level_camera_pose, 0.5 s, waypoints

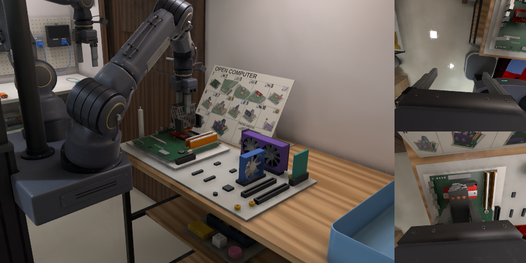R -51 407 1364, 0 100 0, 65 0 -76, 36. L -424 243 1453, 0 100 0, 67 0 -74, 110. Base. Camera 1315, 0 34 94, 100 0 0
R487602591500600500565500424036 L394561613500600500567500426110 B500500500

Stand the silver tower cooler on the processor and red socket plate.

R487604591500600500565500424000
